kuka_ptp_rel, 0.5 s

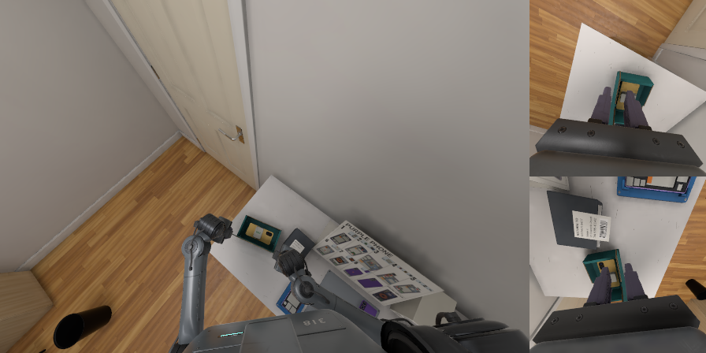R joints -24 21 -53 116 37 -78 -42, 161 -71 1022, 5 7 -100, -87 50 0, 26. L joints -20 -4 -1 108 -38 -91 -82, 290 155 1023, -5 -7 -100, 87 -50 0, 26. Torso joints 757. Base. Head -7 69. Camera 216 -7 1864, 36 -4 -93, -12 -99 0

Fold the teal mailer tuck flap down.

R: PTP_REL {A1 -3.77, A2 -6.47, A3 8.15, A4 -7.79, A5 -7.78, A6 6.60, A7 -1.18}
R: GRIP(26.8)
L: PTP_REL {A1 2.05, A2 5.74, A3 -4.98, A4 -7.79, A5 2.48, A6 7.70, A7 3.73}
